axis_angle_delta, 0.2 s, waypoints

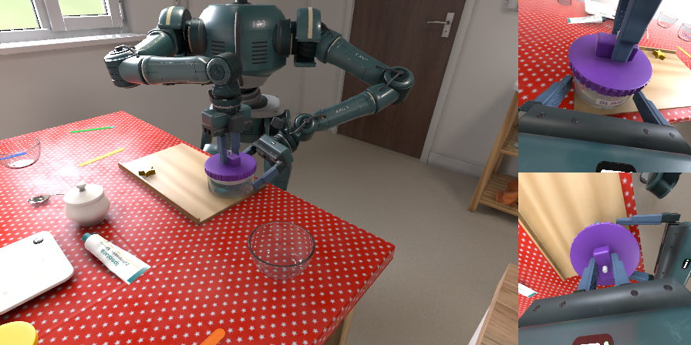R 477 12 844, 0 0 -100, -70 71 0, 25. L 458 47 784, 52 -74 -43, -82 -58 0, 110. Base. Camera 1167 128 1196, -87 -5 -50, -6 100 0

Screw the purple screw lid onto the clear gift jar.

right position: 0.0 0.1 -0.4; rotation: 0.87 0.49 -0.04 0.1; gripper: 0.1
left position: 0.0 0.0 0.0
base: 0.0 0.0 0.0
